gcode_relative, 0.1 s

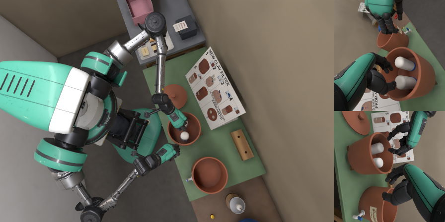R 459 -35 240, 49 -7 -87, 16 99 1, 29, tips 15 25 125, 23 68 125, 6 69 125, -10 40 66, -22 39 60. L 425 134 224, 17 17 -97, -79 61 -3, 29, tips 14 -25 124, 23 -69 125, 6 -69 126, -10 -40 67, -21 -39 60. Base. Camera 501 -15 1191, -16 19 -97, 93 37 -9

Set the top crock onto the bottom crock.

T1 G91 G1 X-4.3 Y10.2 Z-0.4 A0.1 B0.1 C-0.4 S29.9
T2 G91 G1 X4.5 Y5.6 Z1.1 A0.5 B-0.2 C-3.9 S29.5
